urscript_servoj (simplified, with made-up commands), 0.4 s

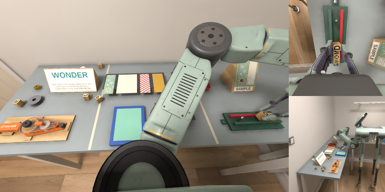R joints 26 113 91 86 69 100 -22, 425 -491 77, 9 13 -99, 100 -1 9, 24. Torso joints 538. Base. Head -3 52. Camera 231 -4 460, 61 -3 -79, -5 -100 0
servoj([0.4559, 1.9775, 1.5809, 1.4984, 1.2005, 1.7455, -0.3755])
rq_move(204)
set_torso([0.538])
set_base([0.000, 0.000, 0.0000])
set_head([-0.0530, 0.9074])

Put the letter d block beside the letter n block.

servoj([0.4586, 1.9653, 1.5913, 1.5049, 1.2129, 1.7330, -0.3715])
rq_move(212)
set_head([-0.0555, 0.9053])
